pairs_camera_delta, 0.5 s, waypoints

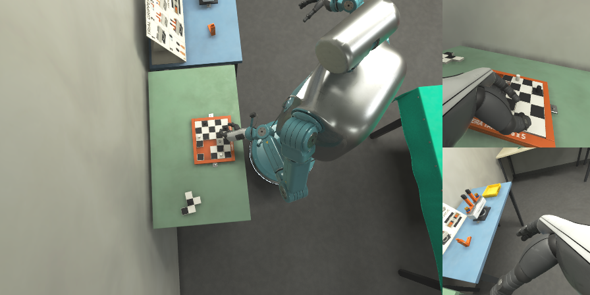R 382 -628 1318, -77 34 54, 1 -84 55, 96, tips 15 -12 123, 21 106 124, 4 106 125. L 21 -98 1398, -44 -43 79, 80 -59 12, 20, tips 15 -22 124, 15 -71 125, 7 -43 72. Base. Camera 1399, -1 -22 -98

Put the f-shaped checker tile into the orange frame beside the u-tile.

R: position x=+0 y=+0 z=+0 | L: position x=-48 y=+101 z=-30 rotation rx=-0.1 ry=-7.0 rz=-30.2 grip=+1 thumb thumb_x=+0 thumb_y=+0 thumb_z=+0 index index_x=+0 index_y=+1 index_z=+0 middle middle_x=+0 middle_y=-1 middle_z=+2 | base forward=+0 left=+0 turn_left=+0.0
